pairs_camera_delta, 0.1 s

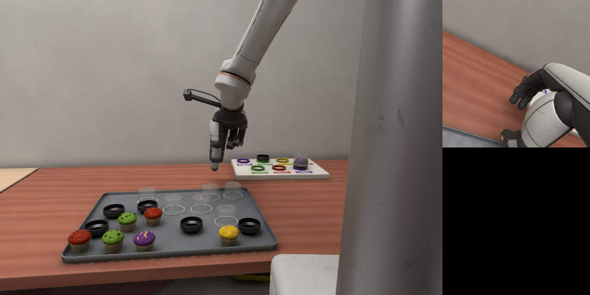R -16 38 934, -13 95 29, 4 -29 96, 54, tips 22 29 176, 34 104 178, 9 104 178, -14 57 94, -30 55 85. Base. Camera 1143, 0 -97 -22

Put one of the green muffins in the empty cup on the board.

position x=-33 y=+12 z=-43 rotation rx=-0.7 ry=-2.9 rz=-0.6 grip=+1 ring ring_x=+0 ring_y=+0 ring_z=-1 little little_x=+0 little_y=+0 little_z=+0 | base forward=+0 left=+0 turn_left=+0.0
